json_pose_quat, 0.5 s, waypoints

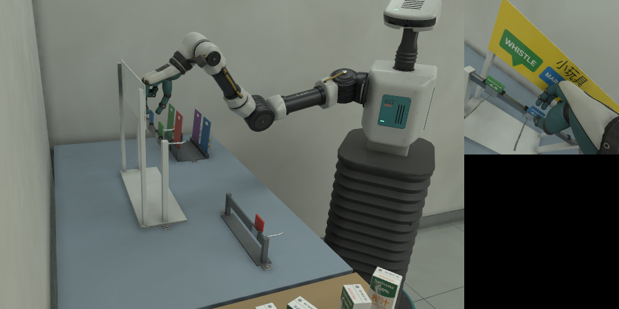R 549 -636 276, 12 -12 -99, 74 -65 17, 19, tips 15 30 124, 24 64 125, 6 63 125, -10 41 64, -21 39 59. Base. Camera 1495 33 606, -85 -37 -37, -42 91 6
{"arm": {"position": [0.549, -0.636, 0.276], "rotation": [0.079, 0.907, 0.412, 0.030], "gripper": 0.019, "thumb": [0.015, 0.030, 0.124], "index": [0.024, 0.064, 0.125], "middle": [0.006, 0.063, 0.125], "ring": [-0.010, 0.041, 0.064], "little": [-0.021, 0.039, 0.059]}, "base": [0.000, 0.000, 0.000]}

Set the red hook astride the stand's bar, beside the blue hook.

{"arm": {"position": [0.564, -0.560, 0.297], "rotation": [0.069, 0.911, 0.406, 0.013], "middle": [0.006, 0.064, 0.125], "ring": [-0.010, 0.040, 0.066]}}
